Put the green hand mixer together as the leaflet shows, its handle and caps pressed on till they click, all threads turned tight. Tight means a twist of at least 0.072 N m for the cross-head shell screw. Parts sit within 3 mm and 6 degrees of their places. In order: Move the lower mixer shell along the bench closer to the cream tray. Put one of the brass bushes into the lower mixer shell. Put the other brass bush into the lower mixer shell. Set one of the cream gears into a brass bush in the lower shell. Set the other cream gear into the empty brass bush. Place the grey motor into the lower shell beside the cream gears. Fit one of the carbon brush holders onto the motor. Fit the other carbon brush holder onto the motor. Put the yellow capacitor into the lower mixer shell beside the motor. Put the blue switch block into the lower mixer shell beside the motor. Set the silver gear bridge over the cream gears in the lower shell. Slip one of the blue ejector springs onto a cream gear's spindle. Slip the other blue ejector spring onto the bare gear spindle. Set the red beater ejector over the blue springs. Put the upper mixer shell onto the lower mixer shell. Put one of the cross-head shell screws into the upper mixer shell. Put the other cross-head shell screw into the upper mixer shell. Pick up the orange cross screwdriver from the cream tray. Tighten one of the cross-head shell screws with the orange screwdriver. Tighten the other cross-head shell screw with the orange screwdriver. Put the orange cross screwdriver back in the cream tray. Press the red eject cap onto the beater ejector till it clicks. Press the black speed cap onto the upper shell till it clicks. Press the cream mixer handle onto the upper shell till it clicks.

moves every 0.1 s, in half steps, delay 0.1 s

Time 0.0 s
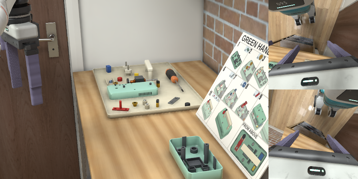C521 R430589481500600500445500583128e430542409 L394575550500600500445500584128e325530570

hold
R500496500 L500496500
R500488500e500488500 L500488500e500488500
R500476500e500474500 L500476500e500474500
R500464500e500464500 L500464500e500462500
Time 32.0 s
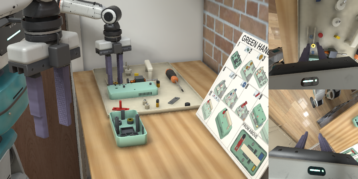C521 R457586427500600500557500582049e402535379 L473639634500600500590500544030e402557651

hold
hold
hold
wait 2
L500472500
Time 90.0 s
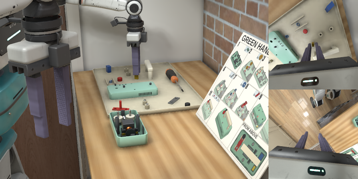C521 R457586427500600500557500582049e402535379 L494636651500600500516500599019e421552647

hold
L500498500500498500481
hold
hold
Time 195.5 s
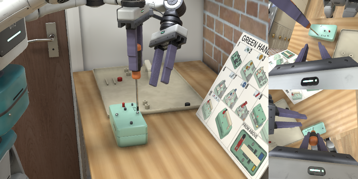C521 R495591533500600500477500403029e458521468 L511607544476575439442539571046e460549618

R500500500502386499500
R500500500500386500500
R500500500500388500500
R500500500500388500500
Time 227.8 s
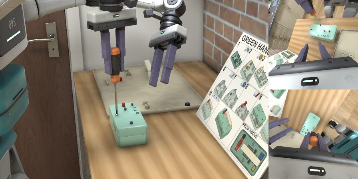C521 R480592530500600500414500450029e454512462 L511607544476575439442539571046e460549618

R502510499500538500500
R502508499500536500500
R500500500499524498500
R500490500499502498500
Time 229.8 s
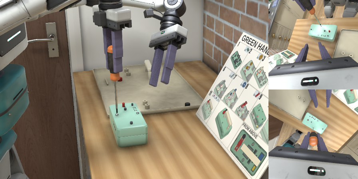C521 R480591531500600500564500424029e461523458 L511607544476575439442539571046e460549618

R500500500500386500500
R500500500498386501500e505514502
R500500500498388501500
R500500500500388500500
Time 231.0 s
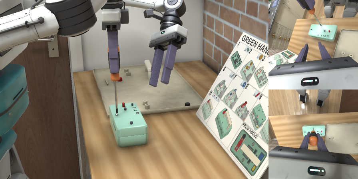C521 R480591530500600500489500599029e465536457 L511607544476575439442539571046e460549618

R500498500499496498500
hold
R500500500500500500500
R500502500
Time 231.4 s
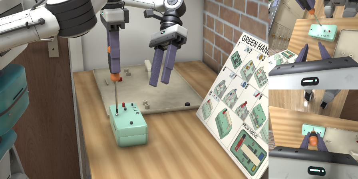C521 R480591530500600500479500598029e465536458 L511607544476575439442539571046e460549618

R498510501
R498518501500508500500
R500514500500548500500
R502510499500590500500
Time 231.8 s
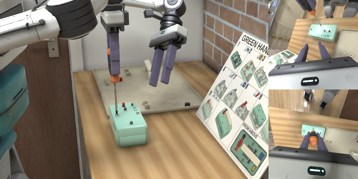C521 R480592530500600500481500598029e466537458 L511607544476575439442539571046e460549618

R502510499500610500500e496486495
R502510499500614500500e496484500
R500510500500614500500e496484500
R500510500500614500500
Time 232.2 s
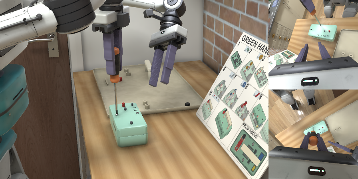C521 R480592530500600500553500585029e465534457 L511607544476575439442539571046e460549618

R500510500500614500500
R500510500500614500500
R500510500500614500500
R500510500500614500500
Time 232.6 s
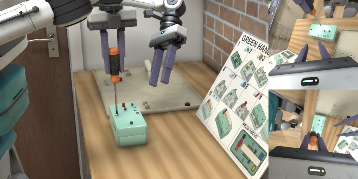C521 R480592530500600500599500515029e463530457 L511607544476575439442539571046e460549618

R500510500500614500500
R501510502500614500500
R501510502500616500500e490478503
R501510502500616500500e488474503
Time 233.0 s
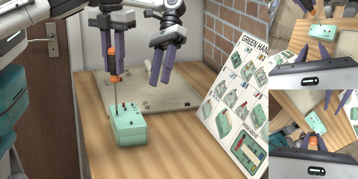C521 R480592530500600500576500435029e462526458 L511607544476575439442539571046e460549618

R500510500500614500500
R500510500500614500500
R501510502500614500500
R501510502500614500500
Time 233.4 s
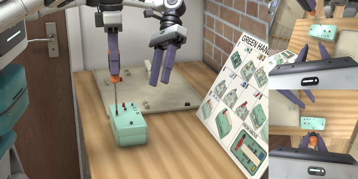C521 R480592530500600500501500400029e459520458 L511607544476575439442539571046e460549618

R501510502500614500500
R500510500500614500500
R500510500500614500500
R501508502499606498500
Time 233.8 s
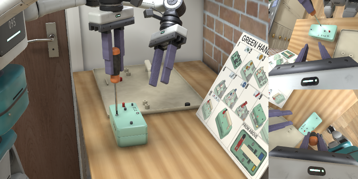C521 R480592530499600500425500434029e456515460 L511607544476575439442539571046e460549618

R501500502499566498500
R502490499500516500500
R502490499500458500500
R500494500500412500500
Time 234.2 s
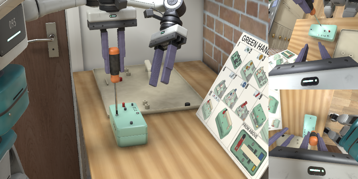C521 R480592530500600500403500476029e454512461 L511607544476575439442539571046e460549618

R500498500500392500500
R500500500500388500500e514522491
R500500500500388500500
R500500500500388500500
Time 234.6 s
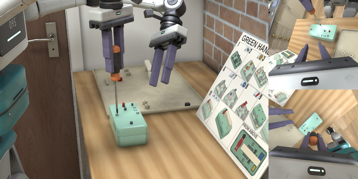C521 R480591530500600500445500417029e457516459 L511607544476575439442539571046e460549618

R500500500500388500500
R500500500500386500500
R500500500500386500500
R500500500500388500500
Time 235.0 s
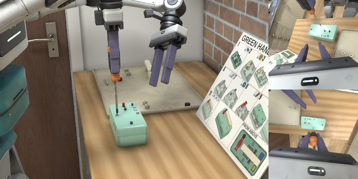C521 R480591530500600500527500404029e460522458 L511607544476575439442539571046e460549618

R500500500500388500500
R500500500500388500500
R500500500500388500500
R498500501500386500500e506514499
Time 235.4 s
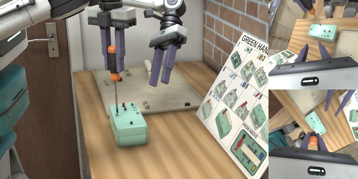C521 R480591530500600500590500457029e462527457 L511607544476575439442539571046e460549618

R500500500500386500500
R500500500498388501500
R499500498498388501500
R498500501500386500500
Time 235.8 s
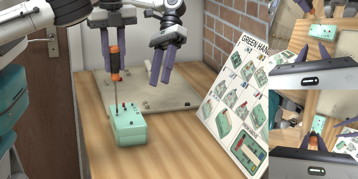C521 R480591530500600500592500540029e464531457 L511607544476575439442539571046e460549618

R500500500500386500500
R500500500500388500500
R500500500500388500500
R500500500500394500500
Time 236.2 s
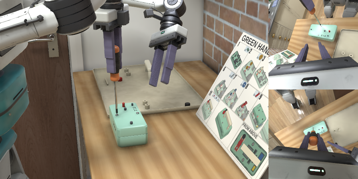C521 R480591530500600500530500596029e465535457 L511607544476575439442539571046e460549618

R500500500500434500500
hold
hold
R500500500499500498500
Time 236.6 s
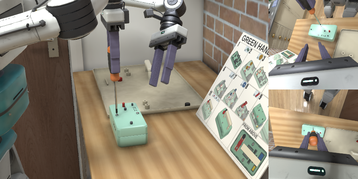C521 R480591530500600500480500598029e466537458 L511607544476575439442539571046e460549618

hold
R500502500
R500510500
R500518500501506502500
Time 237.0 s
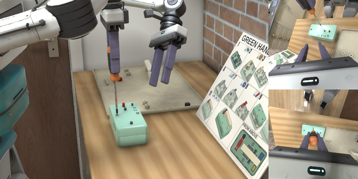C521 R480591530501600500480500598029e466537458 L511607544476575439442539571046e460549618

R502512499501546502500
R500510500500590500500
R500510500500610500500
R500510500500614500500e496484500
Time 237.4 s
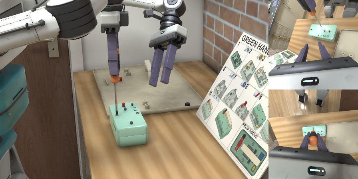C521 R480592530500600500513500599029e466537457 L511607544476576439442539571046e460549618

R500510500500614500500e495482498
R500510500500614500500
R500510500500614500500
R500510500500614500500
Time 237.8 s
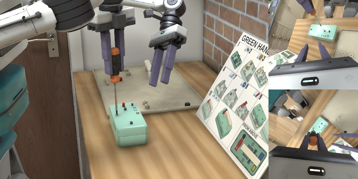C521 R480592530500600500583500555029e464533457 L511607544476575439442539571046e460549618

R500510500500614500500
R500510500502616499500
R500510500502616499500
R503510501500614500500
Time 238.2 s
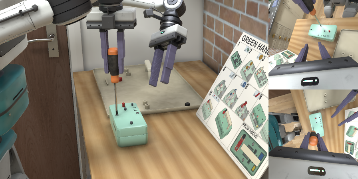C521 R480592530500600500596500473029e463529457 L511607544476575439442539571046e460549618

R503510501500614500500e490478503
R501510502500614500500e489474505
R501510502500614500500
R501510502500614500500
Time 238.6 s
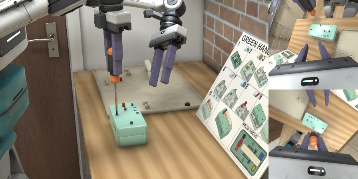C521 R480592530500600500542500409029e461524458 L511607544476575439442539571046e460549618

R501510502499614498500
R501510502499614498500
R502510499502614499500
R502510499502614499500
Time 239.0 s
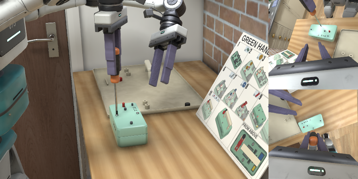C521 R480592531500600500460499409029e459519459 L511607544476575439442539571046e460549618

R503510501500614500500
R503508501499608498500
R500500500499568498500
R502490499499516498500
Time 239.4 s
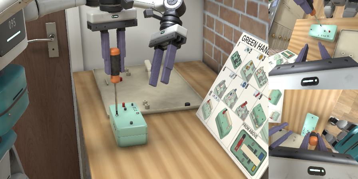C521 R480593530500600500405500469029e455514460 L511607544476575439442539571046e460549618

R502488499500456500500
R500494500500412500500
R500500500500392500500
R500500500500388500500
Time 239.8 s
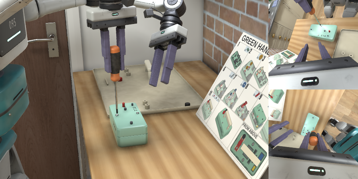C521 R480591530500600500415500447029e456515460 L511607544476575439442539571046e460549618

R500500500500388500500
R500500500500388500500
R500500500500388500500e509518496
R500500500500388500500
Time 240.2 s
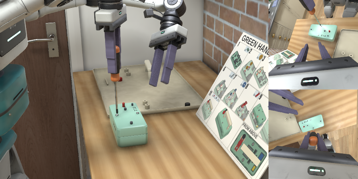C521 R480591530500600500485500401029e460521458 L511607544476575439442539571046e460549618

R500500500500386500500
R500500500500386500500
R500500500500388500500
R498500501500388500500
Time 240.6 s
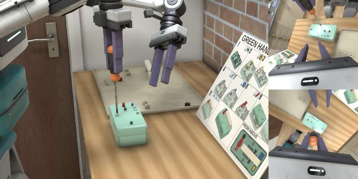C521 R480591530500600500565500424029e462526458 L511607544476575439442539571046e460549618

R500500500500388500500
R500500500500386500500
R500500500500386500500
R500500500500388500500
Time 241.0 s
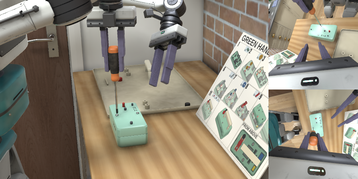C521 R480591530500600500600500499029e464530457 L511607544476575439442539571046e460549618

R500500500500388500500
R500500500500386500500
R500500500498386501500
R500500500498388501500
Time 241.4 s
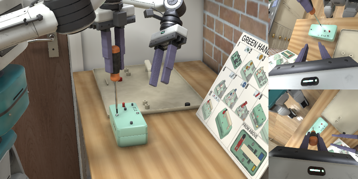C521 R480591530500600501566500575029e465535457 L511607544476575439442539571046e460549618

R500500500500388500500
R500500500500396500500
R500498500500434500500
R500500500
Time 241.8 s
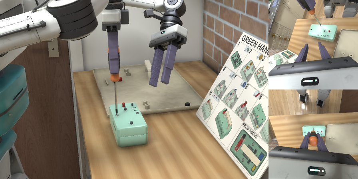C521 R480591530500600500490500599029e466538458 L511607544476575439442539571046e460549618

hold
R500500500500500500500
hold
R500502500
R500510500
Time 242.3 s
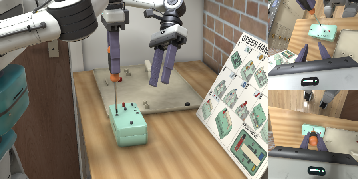C521 R480591530500600500479500598029e466538458 L511607544476575439442539571046e460549618

R500516500500508500500
R500512500500546500500e498492496
R500510500500590500500e497486493
R500510500500610500500
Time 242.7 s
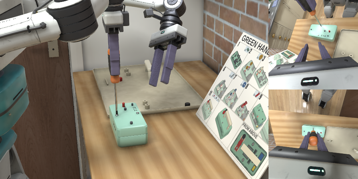C521 R480593530500600500494500600029e466537458 L511607544476575439442539571046e460549618

R500510500500614500500
R500510500500614500500
R500510500500614500500
R500510500500614500500
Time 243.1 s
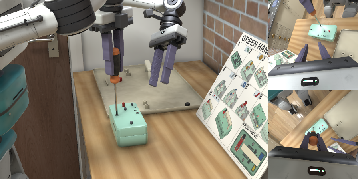C521 R480593530500600500570500571029e465534457 L511607544476575439442539571046e460549618

R500510500500614500500
R500510500500614500500
R500510500500614500500
R500510500500614500500
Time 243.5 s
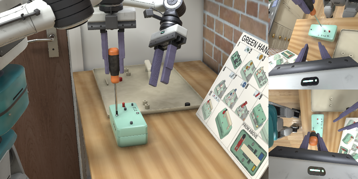C521 R480593530500600500600500494029e464531457 L511607544476575439442539571046e460549618

R501510502500614500500
R501510502500614500500
R501510502500614500500e489476501
R500510500500614500500
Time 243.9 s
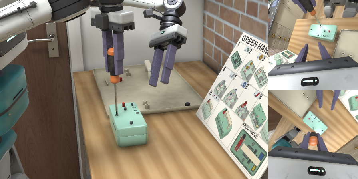C521 R480593530499600500561500421029e463528458 L511607544476575439442539571046e460549618

R501510502499614498500
R501510502499614498500
R502510499500616500500
R502510499500616500500
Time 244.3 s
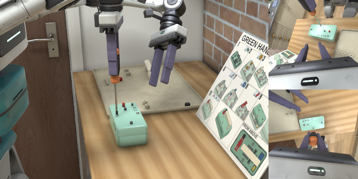C521 R480593531500600500480500402029e460522458 L511607544476575439442539571046e460549618

R502510499500614500500
R500510500499614498500
R500508500499606498500
R501498502499566498500
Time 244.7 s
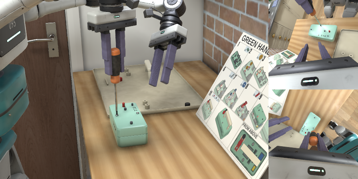C521 R480593530500600500413500451029e457517459 L511607544476575439442539571046e460549618

R503490501500516500500
R502488499500458500500
R500494500499412498500
R498500501499392498500
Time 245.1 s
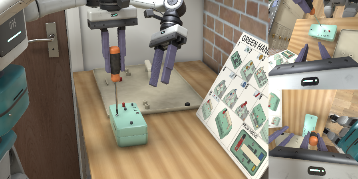C521 R480591530500600500407500464029e456515459 L511607544476575439442539571046e460549618

R498500501500388500500
R500500500500386500500
R500500500500388500500
R500500500500388500500
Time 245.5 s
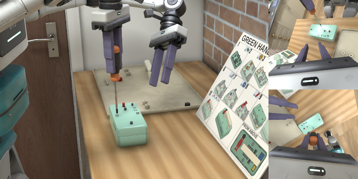C521 R480591531500600500464500407029e460521458 L511607544476575439442539571046e460549618

R500500500500388500500
R499500498500388500500
R500500500500386500500
R500500500500386500500e507514501
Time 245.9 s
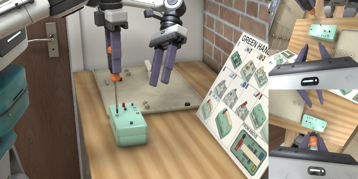C521 R480591530500600500547500411029e462526457 L511607544476575439442539571046e460549618

R500500500500388500500
R500500500500388500500
R498500501500386500500
R500500500499386498500
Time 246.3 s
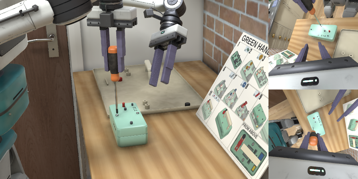C521 R480591530500600500597500477029e464530457 L511607544476575439442539571046e460549618

R500500500500388500500
R499500498498388501500
R500500500500388500500
R500500500500386500500
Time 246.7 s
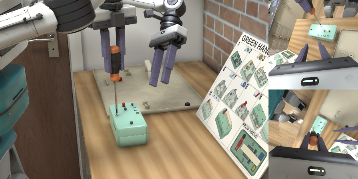C521 R480591530500600500581500559029e465534457 L511607544476575439442539571046e460549618

R500500500500386500500
R500500500500388500500
R500500500500396500500
R500500500499434498500
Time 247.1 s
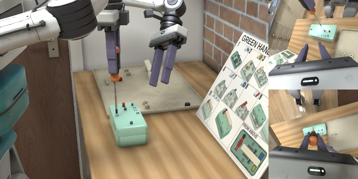C521 R480591530500600500509500600029e466537458 L511607544476575439442539571046e460549618

hold
R500498500500496500500
hold
hold
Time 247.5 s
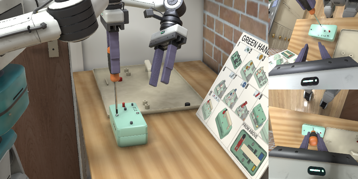C521 R480591530500600500479500598029e466538458 L511607544476575439442539571046e460549618

R500510500
R500518500500508500500
R500514500500548500500
R500510500500592500500
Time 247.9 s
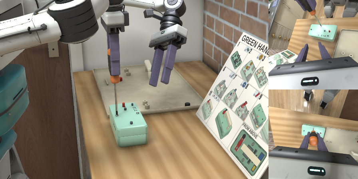C521 R480593530500600500481500598029e466539458 L511607544476575439442539571046e460549618

R500510500500612500500
R500510500500614500500
R502510499500602500500e496486497
R502510499501590502500
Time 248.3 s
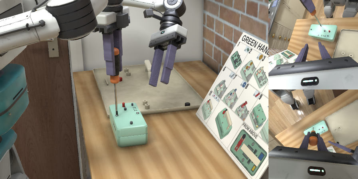C521 R480593530500600500554500584029e466537458 L511607544476575439442539571046e460549618

R500510500500586500500
R500510500500584500500
R500510500500582500500
R500510500500582500500
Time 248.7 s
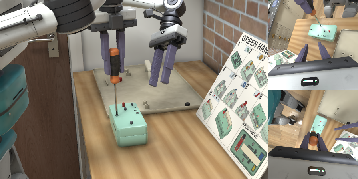C521 R480593530500600500594500534029e465534457 L511607544476575439442539571046e460549618

R501510502500582500500
R501510502500584500500
R500510500500584500500
R500510500500584500500
